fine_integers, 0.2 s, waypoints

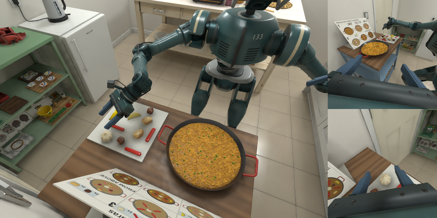R 659 -404 128, 66 -50 -55, -60 -80 0, 67. L 296 321 235, 47 -82 -31, -88 -42 -22, 110. Base. Camera 939 -23 664, -60 -27 -76, -40 92 -1
65856,-40365,12780,23994,-8047,12832,6706,29621,32131,23470,17819,-13302,14776,11000,0,0,0

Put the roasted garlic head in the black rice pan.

66338,-40724,9280,24028,-8016,12836,6706,29622,32126,23427,17819,-13299,14770,11000,-2,-21,-1
